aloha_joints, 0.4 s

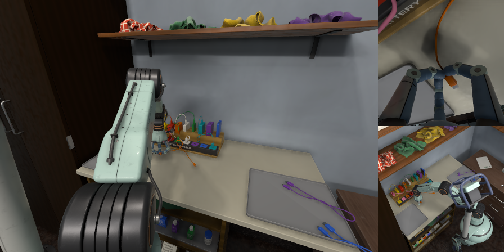R joints -26 54 69 -2 53 173, 555 282 24, -2 1 -100, -83 -56 1, 2, tips 0 1 133, 14 6 133, -11 1 132. Torso joints 309. Base. Camera -150 -185 551, 85 35 -40, 38 -93 0
[-0.454, 0.949, 1.196, -0.030, 0.927, 3.013, 0.01, 0.000, 0.001, 0.133, 0.014, 0.006, 0.133, -0.011, 0.001, 0.132, 0.309, 0.000, 0.000, 0.000]

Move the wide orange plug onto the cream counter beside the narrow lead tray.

[-0.447, 0.982, 1.153, -0.027, 0.935, 3.013, 0.00, 0.000, 0.004, 0.130, 0.005, 0.003, 0.129, -0.005, 0.002, 0.129, 0.309, 0.000, 0.000, 0.000]
